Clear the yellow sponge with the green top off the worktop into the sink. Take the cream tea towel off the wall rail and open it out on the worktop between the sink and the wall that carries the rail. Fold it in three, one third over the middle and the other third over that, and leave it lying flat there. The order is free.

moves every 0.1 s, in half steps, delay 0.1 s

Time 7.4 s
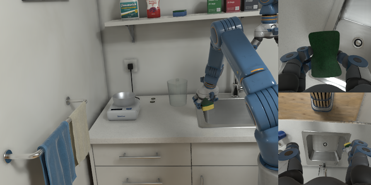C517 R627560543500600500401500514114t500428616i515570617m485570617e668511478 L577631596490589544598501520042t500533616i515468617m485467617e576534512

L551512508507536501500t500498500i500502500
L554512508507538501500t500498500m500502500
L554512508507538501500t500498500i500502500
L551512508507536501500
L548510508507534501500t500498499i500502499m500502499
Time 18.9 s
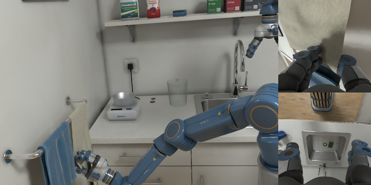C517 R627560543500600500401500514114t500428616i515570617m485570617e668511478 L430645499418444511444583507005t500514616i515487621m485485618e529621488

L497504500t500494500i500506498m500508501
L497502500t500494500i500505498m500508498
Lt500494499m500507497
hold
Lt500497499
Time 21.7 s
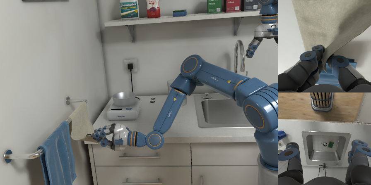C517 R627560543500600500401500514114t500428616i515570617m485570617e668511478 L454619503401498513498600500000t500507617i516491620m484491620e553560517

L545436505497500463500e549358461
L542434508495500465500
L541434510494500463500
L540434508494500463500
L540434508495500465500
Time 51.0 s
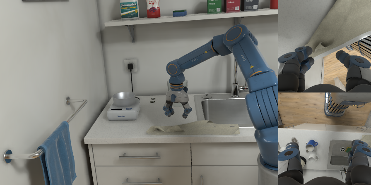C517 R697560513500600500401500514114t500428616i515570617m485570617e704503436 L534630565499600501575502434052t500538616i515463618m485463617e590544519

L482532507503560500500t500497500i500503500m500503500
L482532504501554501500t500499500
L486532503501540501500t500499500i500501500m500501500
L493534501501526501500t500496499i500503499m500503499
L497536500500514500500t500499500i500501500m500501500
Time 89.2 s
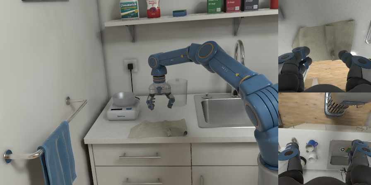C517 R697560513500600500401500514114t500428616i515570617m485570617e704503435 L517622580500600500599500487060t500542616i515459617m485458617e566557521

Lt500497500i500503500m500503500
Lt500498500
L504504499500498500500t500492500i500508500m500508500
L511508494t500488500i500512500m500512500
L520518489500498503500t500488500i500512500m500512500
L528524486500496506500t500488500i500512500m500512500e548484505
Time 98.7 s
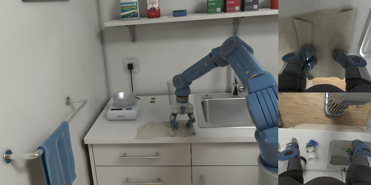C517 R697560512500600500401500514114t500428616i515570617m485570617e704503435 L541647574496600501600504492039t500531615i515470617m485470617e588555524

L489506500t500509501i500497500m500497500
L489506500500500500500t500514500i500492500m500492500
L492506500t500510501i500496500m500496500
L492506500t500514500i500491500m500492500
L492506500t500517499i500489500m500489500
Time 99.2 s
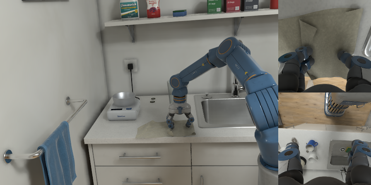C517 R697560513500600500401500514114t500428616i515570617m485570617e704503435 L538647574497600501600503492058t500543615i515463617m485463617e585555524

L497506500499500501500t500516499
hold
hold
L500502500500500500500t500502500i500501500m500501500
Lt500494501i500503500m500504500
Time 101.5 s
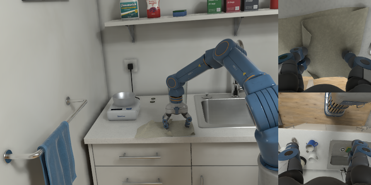C517 R697560513500600500401500514114t500428616i515570617m485570617e704503435 L534647574498600501600503492077t500552616i515452617m485452618e582557524

L489504500t500507500i500492500m500492500
L492504500t500512500i500489500m500489500
L494504500t500518498i500485500m500483499
Lt500518497m500479498
Lt500515495i500491499m500480496
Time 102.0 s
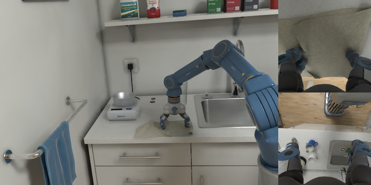C517 R697560513500600500401500514114t500428616i515570617m485570617e704503435 L532647574498600501600502492104t500567616i515439618m485440618e581558524

Lm500493499
Lt500504498m500502500
Lt500498502i500499500
Lt500493504m500504501
L499498499t500492504
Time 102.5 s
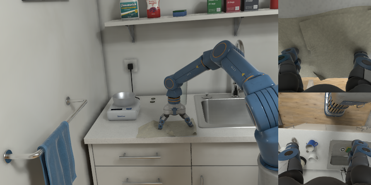C517 R697560513500600500401500514114t500428616i515570617m485570617e704503435 L532648575498600501600502492114t500577613i515433617m485431617e581558524

Lt500493503
Lt500494502
Lt500495501
hold
Lt500496501
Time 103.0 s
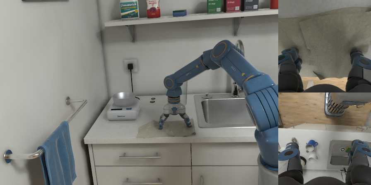C517 R697560513500600500401500514114t500428616i515570617m485570617e704503435 L532647574498600501600502492114t500569616i515433617m485432617e581557524

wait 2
L500504500500500500500
L500506500
hold
L499506501t500499501
hold
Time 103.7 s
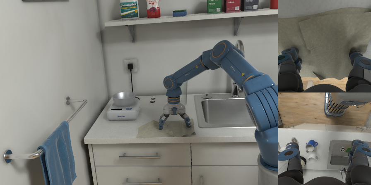C517 R697560513500600500401500514114t500428616i515570617m485570617e704503435 L532647574499600501600501492113t500568616i515433617m485432617e580558524

hold
hold
L508506500499502501500t500498501
L518506504500504503500
L527506507500506503500t500499501
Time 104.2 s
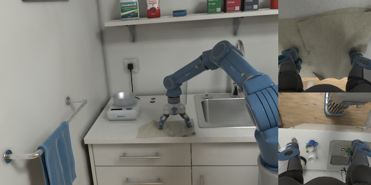C517 R697560513500600500401500514114t500428616i515570617m485570617e704503435 L534647575499600501600501490113t500568616i515433617m485432617e581558524

L537506508500508503500e533502504
L541506507500508503500
L538506504500504500500
L533506501500502500500
L524504498
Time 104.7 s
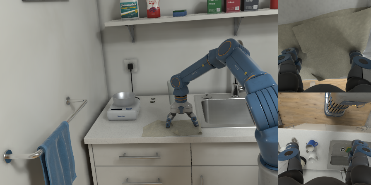C517 R697560513500600500401500514114t500428616i515570617m485570617e704503436 L542647576500600501599500485112t500567617i515433617m485432617e586556524

L518498498499500501500t500501500
L510488499t500501499i500503500m500503500
L492470503t500496498i500509500m500509500
L473450504t500491499i500512500m500512500
L451440507t500491499i500512500m500512500
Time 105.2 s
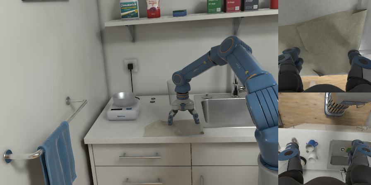C517 R697560513500600500401500514114t500428616i515570617m485570617e704503436 L542641577500600500599500485101t500563617i515440618m485439618e586553523

L432438509500498500500t500490499i500511500m500511500
L425438510t500490499i500512500m500512500
L429444512t500490500i500512500m500512500
L446458509t500489500i500512500m500512500
L465472505500498500500t500488500i500512500m500512500
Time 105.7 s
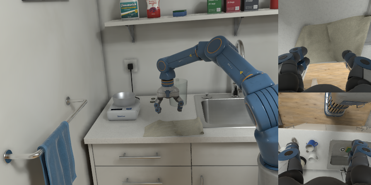C517 R697560513500600500401500514114t500428616i515570617m485570617e704503435 L524625580500600500599500486071t500549616i515455618m485455618e572553522

L484486502t500488500i500510500m500511500
L496496501t500493500i500505500m500505500
Lt500495500i500504500m500505500
Lt500498499m500502499
L499502499t500497500m500502500
L489508497t500497499i500502499m500502499
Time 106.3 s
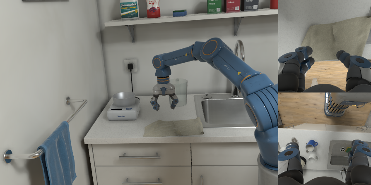C517 R697560513500600500401500514114t500428616i515570617m485570617e704503435 L522624580500600500599500487051t500538616i515464618m485465617e570554521

L475516495500498500500t500495499i500504499m500503499
L455526492t500499500i500501500m500501500
L438536489500496500500
L429542486501494501500m500499501
L432542486501494501500
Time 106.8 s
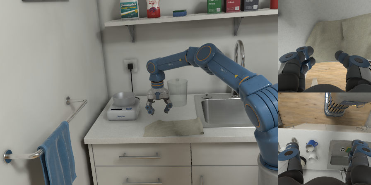C517 R697560513500600500401500514114t500428616i515570617m485570617e704503435 L511631578500600500599500489046t500535616i515466617m485466617e559563521

L448530490
L466520495499498501500
L484510499
hold
hold
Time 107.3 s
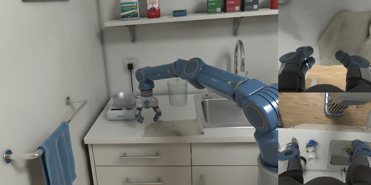C517 R697560513500600500401500514114t500428616i515570617m485570617e704503435 L500637577499600500600501492047t500536616i515466617m485465618e551572519

hold
L499506499
L499518499
L500530500
L500536503
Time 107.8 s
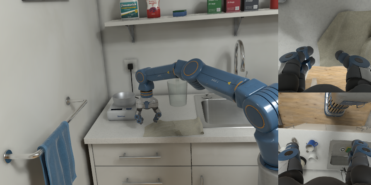C517 R697560513500600500401500514114t500428616i515570617m485570617e704503435 L500640576499600500600501492047t500536616i515466617m485465618e551574519

L499536501
L500532500
L500522500
L500512500
hold
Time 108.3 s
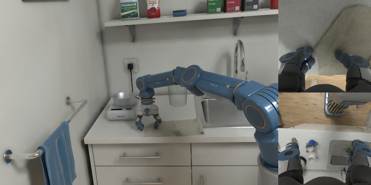C517 R697560512500600500401500514114t500428616i515570617m485570617e704503436 L500647577499600500600501492047t500535615i515466617m485465618e549579518

hold
L501508499t500499501i500503500m500503500
L504506499t500496501i500505500m500506500
L506506500i500505500
L506506500t500496501i500505500m500506500
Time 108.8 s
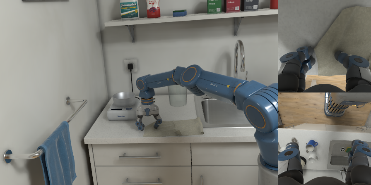C517 R697560513500600500401500514114t500428616i515570617m485570617e704503436 L501647577500600500600500492042t500533616i515468617m485468618e550577519

L506506500t500496500i500505500m500506500e520494506
L506506500t500495500i500505500m500506500e521494507
Re500502500 L506506500t500495500i500505500m500506500e517494508
L506506500i500505500m500506500
L506504497t500496501i500505500m500506500
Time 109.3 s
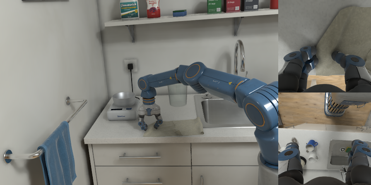C517 R697561513500600500401500514114t500428616i515570617m485570617e704503436 L503647577499600500600501492028t500526615i515474618m485475618e553576520

L506504497t500497501i500506500m500506500
L507504499t500496501i500506500m500506500
L506504497t500496500i500506499m500506499
L506504497t500496500i500506499m500507499
L506504500t500496501i500506500m500507502
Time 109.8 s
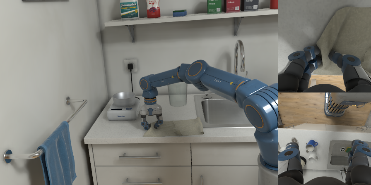C517 R697560513500600500401500514114t500428616i515570617m485570617e704503436 L505647576499600500600501492014t500519615i515482618m485483618e556574521

L506504500t500497501i500505500m500507503
L507504499t500496501i500506503m500507502
L510508499t500495500i500507502m500506499
L510508499t500495500i500507501m500506498
L510508499t500494500i500507499
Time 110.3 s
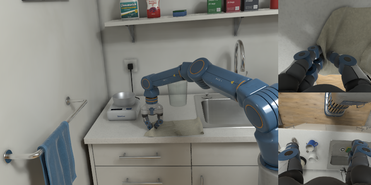C517 R697560512500600500401500514114t500428616i515570617m485570617e704503436 L506646576498600500600502492001t500514616i515488621m485491620e558572522

L510508499t500494500i500505498
Lt500494500
L506506497t500494499
L504506499t500499499
Lt500499499i500498501m500499501
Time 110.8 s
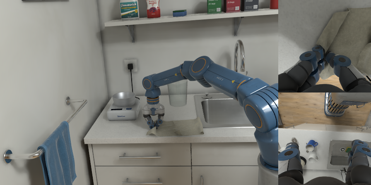C517 R697560513500600500401500514114t500428616i515570617m485570617e704503436 L508646576498600500600502492000t500508617i515492620m485492620e559571522

Lt500495497i500501499m500501499
Lt500492496i500503499m500503499
Lt500491495i500504498m500505498
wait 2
L507496499
L513484498
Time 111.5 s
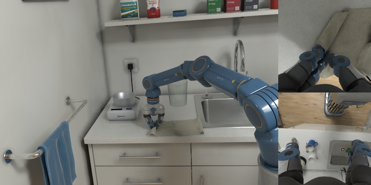C517 R697560513500600500401500514114t500428616i515570617m485570617e704503436 L508646576499600500600501492000t500507617i516492619m484492620e560570522

L521464498
L530448496
L542444494
L552448495500500500500
L559454494
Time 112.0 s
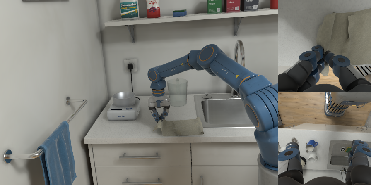C517 R697560513500600500401500514114t500428616i515570617m485570617e704503436 L518634575499600500600501492000t500507617i516492619m484492620e570557522

L559462494
L547472495
L531482497e530484498
L513492498
L504498499
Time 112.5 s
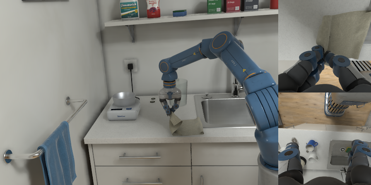C517 R697560513500600500401500514114t500428616i515570617m485570617e704503436 L528628574499600500600501492000t500507617i516492619m484492620e580549521

hold
hold
hold
hold
hold
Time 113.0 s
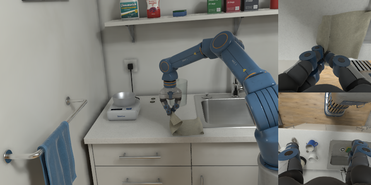C517 R697560513500600500401500514114t500428616i515570617m485570617e704503436 L528627574499600500600501492000t500507617i516492619m484492620e580549521

L500500500
hold
L507504499
L517510497
L534518497
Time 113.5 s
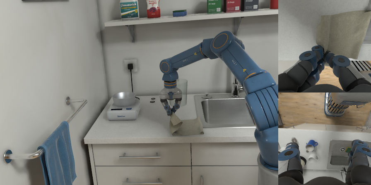C517 R697560513500600500401500514114t500428616i515570617m485570617e704503436 L530629574499600500600501492000t500507617i516492619m484492620e581548521

L548528497
L557534497
L557538494
L551536494
L544532495t500492495
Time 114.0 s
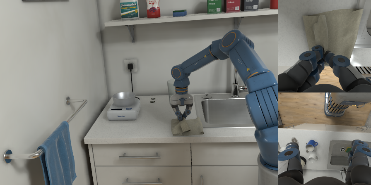C517 R697560513500600500401500514114t500428616i515570617m485570617e704503436 L544638573499600500600501492000t500507617i516492619m484492620e590548521

L534528497t500496497i499501499m501502499
L523524497t500507499i499493500m501493500
L517518497t500517500i499487499m501485499
L513514498t500519500i499482498m501483498e514510503
L518512498t500516500m500484498
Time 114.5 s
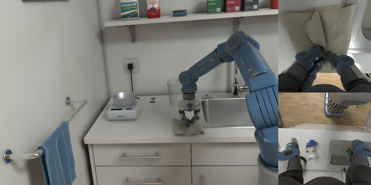C517 R697560513500600500401500514114t500428616i515570617m485570617e704503436 L551644573499600500600501492010t500518616i515485618m485485619e595550522

L525508497
L525490497i500494500
L518468498m500497500
L507452499500510500500
L500448497500524500500
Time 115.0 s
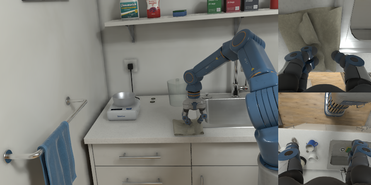C517 R697560513500600500401500514114t500428616i515570617m485570617e704503436 L556639572499600500599501489029t500527616i515475617m485475617e598546520

L494456497500542500500
L493470499500560500500
L493480499500568500500
L491482497500570500500e480482492
L493482496499570499500
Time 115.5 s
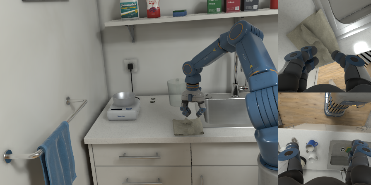C517 R697560513500600500401500514114t500428616i515570617m485570617e704503436 L554631572499600501579501439030t500527616i515475617m485475617e594539516

L493482496499572499500
L491484497500572500500
L493486499500572500500
L494488497500572500500
L494488497500570500500
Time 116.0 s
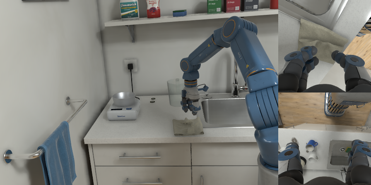C517 R697560513500600500401500514114t500428616i515570617m485570617e704503436 L552627571500600501523501403030t500527616i515475617m485475617e586534513

L491490497500570500500e482490493
L491490497500572500500
L494492497499572501500
L493492496499572501500
L491492497500572500500
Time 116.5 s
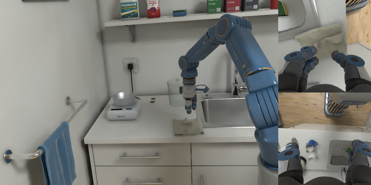C517 R697560513500600500401500514114t500428616i515570617m485570617e704503436 L550625570499600500456500410030t500527616i515475617m485475617e580531511

L491492497500570500500
L491494497500570500500
L491496497500572500500
L490496496500572500500
L490496496500570500500e482500493
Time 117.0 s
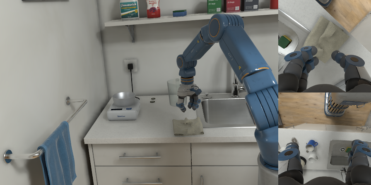C517 R697560513500600500401500514114t500428616i515570617m485570617e704503436 L548623570500600501409500457030t500527616i515475617m485475617e573529508

L490496496499570499500e483500494
L491496497500568500500
L493496499500554500500
L494500497500536500500
L499498499500520500500
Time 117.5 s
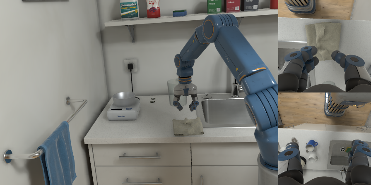C517 R697560513500600500401500514114t500428616i515570617m485570617e704503436 L546623569500600500401500510030t500527616i515475617m485475617e568529506

L500498500
hold
hold
L496510499500492500500t500499500i500501500m500501500
L492522500500482497500t500495500i500505500m500505500
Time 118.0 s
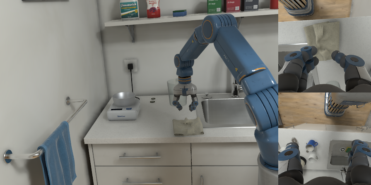C517 R697560513500600500401500514114t500428616i515570617m485570617e704503436 L545623569500600500401500511030t500527616i515475617m485475617e568529507

L484540504501468496500
L477554506500456494500t500495500i500505500m500505500
L476562504500454494500t500498500i500501500m500501500
L477560506501456496500t500497499i500503499m500503499
L486552503501468496500t500498500i500503500m500503500
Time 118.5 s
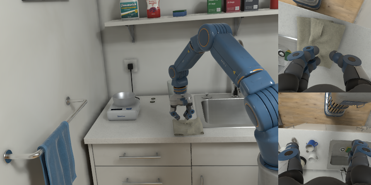C517 R697560513500600500401500514114t500428616i515570617m485570617e704503435 L540638571505600501404505474020t500522616i515479617m485479617e565539513

L493542501503482497500t500498499i500502499m500502499
L496534499t500496499i500503499m500503499
L499526499500498500500t500499500i500501500m500501500
L500518500t500498499i500502499m500502499
L500512500t500501501i500500501m500500501
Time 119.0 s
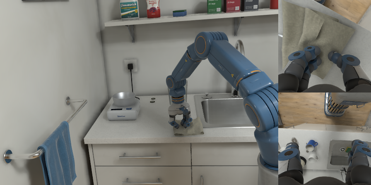C517 R697560513500600500401500514114t500428616i515570617m485570617e704503435 L539646571506600502406506466014t500519615i515482617m485482617e563545515

Lt500499500i500501500m500501500
Lt500498499i500502499m500502499
Lt500496498i500504498m500504498
hold
hold
